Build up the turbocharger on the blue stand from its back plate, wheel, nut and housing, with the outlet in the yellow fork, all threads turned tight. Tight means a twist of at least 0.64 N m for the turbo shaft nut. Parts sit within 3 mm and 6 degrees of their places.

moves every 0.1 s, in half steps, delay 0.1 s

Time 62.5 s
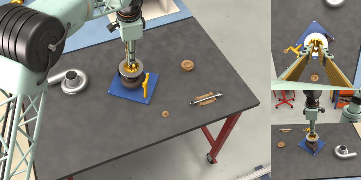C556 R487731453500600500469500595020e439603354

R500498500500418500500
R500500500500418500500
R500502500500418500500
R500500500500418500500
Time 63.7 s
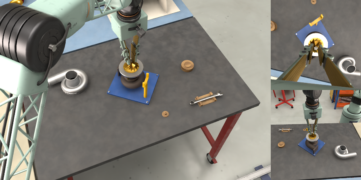C556 R487731453500600500418500443020e439603354

R500500500500418500500
R500500500500418500500
R500500500500418500500
R502500500500418500500
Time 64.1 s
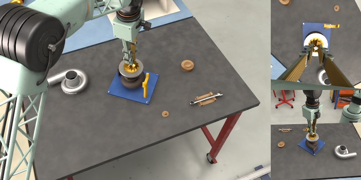C556 R487731453500600500466500406020e439603354

R500500500500426500500
R500500500500438500480
R500500500500458500500
R500500500500482500500
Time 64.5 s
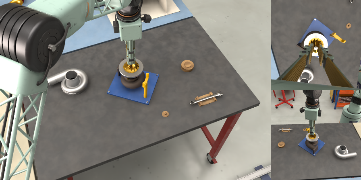C556 R487731453500600500521500402020e439603354

R500498500500496500500
hold
hold
hold
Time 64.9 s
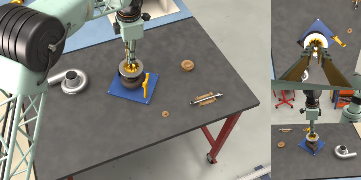C556 R487731453500600500530500404012e439603354

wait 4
R500496500
hold
hold
R500496500500534500500
R500496500500570500500
R500496500500582500500
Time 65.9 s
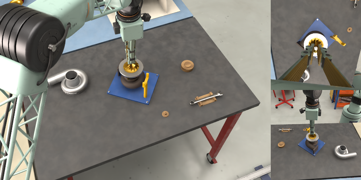C556 R487731453500600500520500402011e439603354

R500496500500582500500
R500496500500582500500
R500496500500582500500
R500496500500582500500
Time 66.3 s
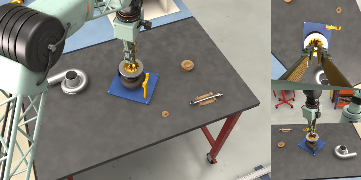C556 R487731453500600500452500412011e439603354

R500496500500582500500
R500496500500582500500
R500496500500582500500
R500496500500582500500
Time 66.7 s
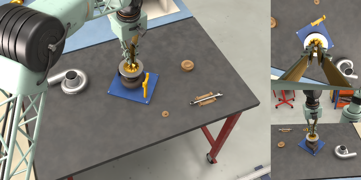C556 R487731453500600500414500449011e439603354

R500496500500582500500
R500496500500582500500
R500496500500582500500
R500496500500582500500
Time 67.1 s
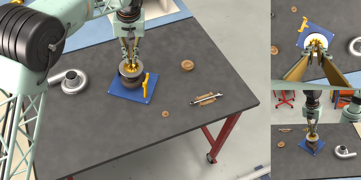C556 R487731453500600500400500509011e439603355

R500496500500582500500
R500496500500582500500
R500496500500584500500
R500496500500584500500
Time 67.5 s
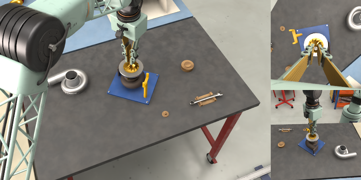C556 R487731453500600500429500571011e439603355

R500496500500582500500
R500496500500582500500
R500496500500582500500
R500496500500582500500
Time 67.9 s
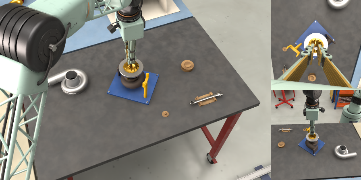C556 R487732453500600500477500597011e439603355

R502496500500582500500
R502496500500582500500
R500496500500582498500
R500496500500582498500
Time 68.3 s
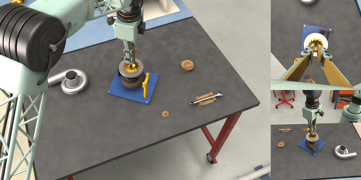C556 R487732453500600500537500593011e439603355

R500496500500582500500
R502496500500582500500
R500496500500582500500
R500496500500582500500
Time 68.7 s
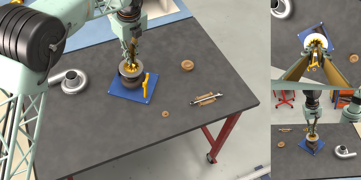C556 R487732453500600500584500554011e439603355

R500496500500582500500
R500496500500574498500
R500496500500564500510
R500496500500544500508
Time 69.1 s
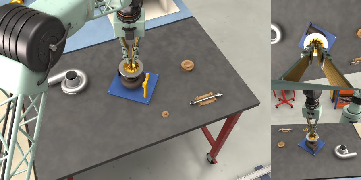C556 R487732453500600500600500497011e439603355

hold
R500498500500504500500
hold
R500502498
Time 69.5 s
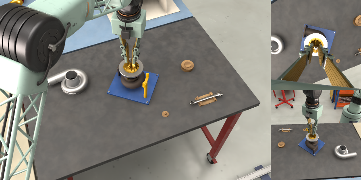C556 R487731453500600500597500477020e439603355

hold
hold
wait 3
R500502500
hold
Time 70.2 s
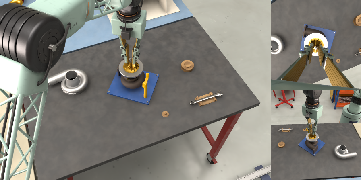C556 R487731453500600500597500477020e439603355

hold
hold
R500500500500466500500
R500500500500430500500
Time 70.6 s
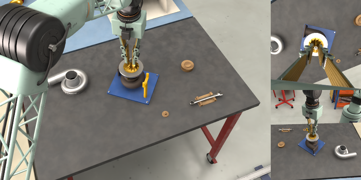C556 R487731453500600500598500479020e439603355

R500500500500416500500
R500500500500418500500
R500500500500418500500
R500500500500418500500
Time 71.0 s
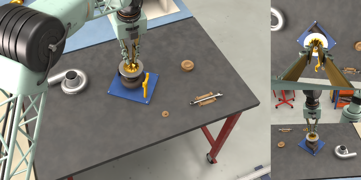C556 R487731453500600500592500539020e439603355

R500500500500418500500
R500500500500418500500
R500500500500418500500
R500500500500418500500
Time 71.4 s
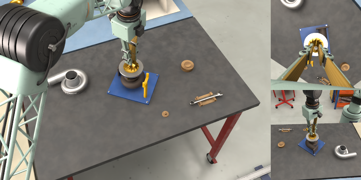C556 R487731453500600500552500586020e439603355

R500500500500418500500
R500500500500418500500
R500500500500418500500
R500500500500418500500
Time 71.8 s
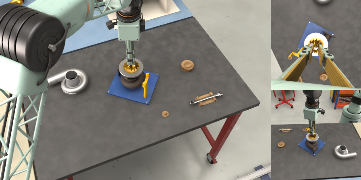C556 R487731453500600500492500600020e439603354

R500498500500418500500
R500498500500418500500
R500500500500418500500
R500502500500418500500
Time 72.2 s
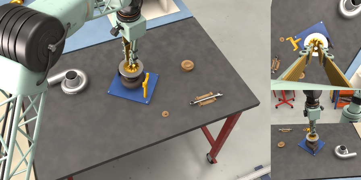C556 R487731453500600500436500577020e439603354

R500500500500418500500
R500498500500418500500
R500500500500418500500
R500500500500418500500
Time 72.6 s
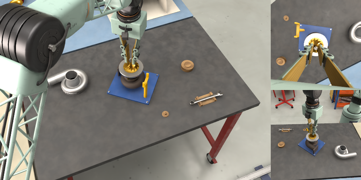C556 R487731453500600500403500525020e439603354

R500500500500418498500
R500500500500418498500
R500500500500418500500
R500500500500418500500
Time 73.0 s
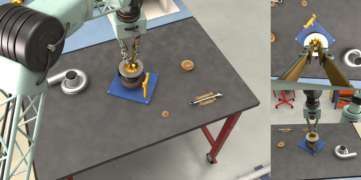C556 R487731453500600500410500457020e439603354

R500500500500418500500
R500500500500418500500
R502500500500418500500
R500500500500418500500
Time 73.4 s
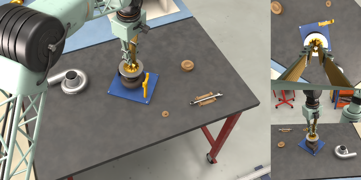C556 R487731453500600500445500417020e439603354

R500500500500418500500
R500500500500418500500
R500500500500424500500
R500500500500436500480
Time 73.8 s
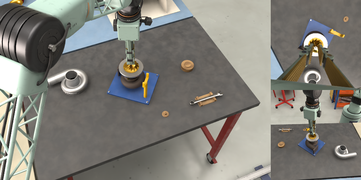C556 R487731453500600500503500400020e439603354

R500500500500458500500
R500500500500482500500
hold
hold
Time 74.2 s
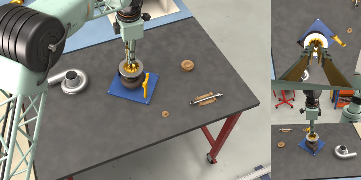C556 R487731453500600500529500404012e439603354

hold
hold
R500500500500534500500
R500500500500568500500
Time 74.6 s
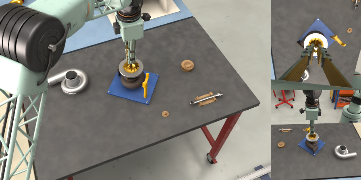C556 R487731453500600500526500404011e439603354

R500500500500582500500
R500500500500582500500
R500500500500582500500
R500500500500582500500
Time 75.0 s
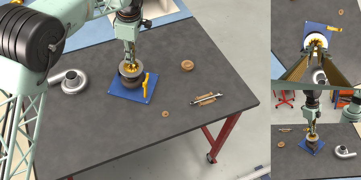C556 R487731453500600500466500406011e439603354

R500500500500582500500
R500500500500584500500
R500500500500582500500
R500500500500582500500
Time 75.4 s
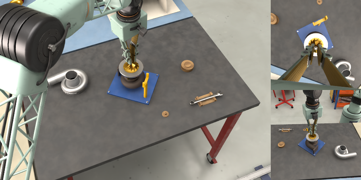C556 R487731453500600500417500444011e439603354

R500500500500582500500
R500500500500582500500
R500500500500582500500
R500500500500582500500
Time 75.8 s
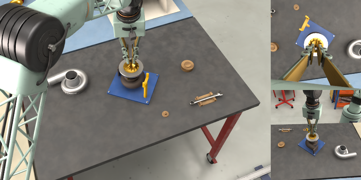C556 R487731453500600500400500502011e439603354

R500500500500582500500
R500500500500582500500
R500500500500582500500
R500500500500582500500
